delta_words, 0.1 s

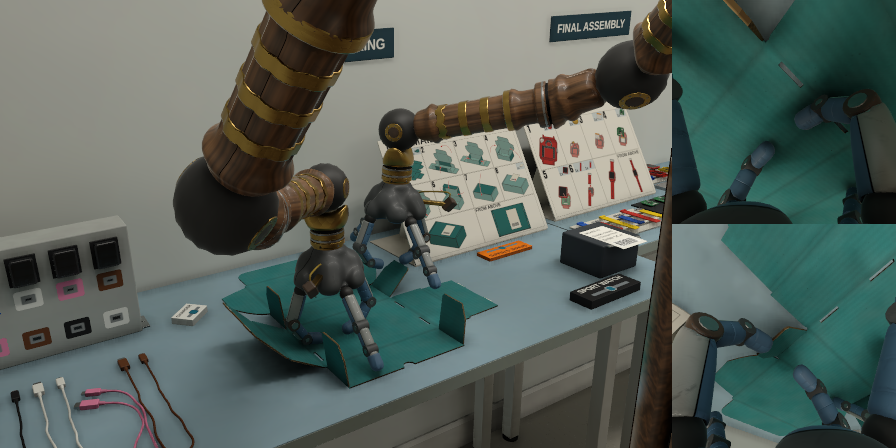R 94 534 1227, -7 100 -3, -87 -8 -49, 42, tips 0 -32 163, 146 0 158, 0 30 163, -146 0 157. L -28 587 1031, 1 100 -2, -87 0 -50, 41, tips 0 30 163, 146 0 158, 0 -30 163, -146 0 157. Base. Camera 590, -1 34 94, 100 4 0

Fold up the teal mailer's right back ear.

R left 28 up 11 near 16 tipnear 2 tipleft 2 close 5t500505498i500500500m499501501r500500500 L down 9 near 2 tipaway 0 open 9t500503504i501500499m498495506r500500500 B500500500
